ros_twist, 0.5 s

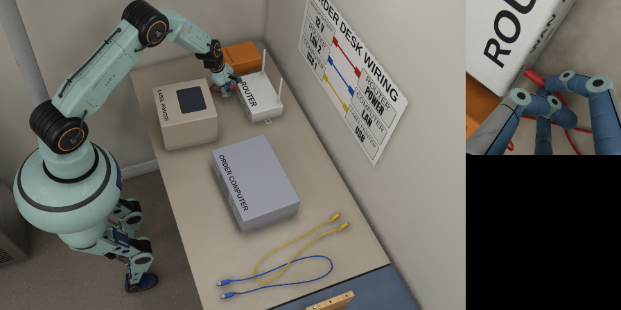R 582 254 28, 33 0 -94, -94 -5 -33, 16, tips 0 28 102, 8 6 135, -8 5 136. Base. Camera 186 -856 1308, 19 52 -83, 94 -34 1

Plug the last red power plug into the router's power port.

twist: {linear: {x: 0.007, y: 0.001, z: 0.000}, angular: {x: 0.00, y: 0.00, z: 0.00}}
gripper: {position: 0.001}
thumb: {thumb_x: 0.000, thumb_y: 0.000, thumb_z: 0.000}
index: {index_x: 0.000, index_y: 0.000, index_z: 0.000}
middle: {middle_x: 0.000, middle_y: 0.000, middle_z: 0.000}
cmd_vel: {linear: {x: 0.000, y: 0.000}, angular: {z: 0.000}}
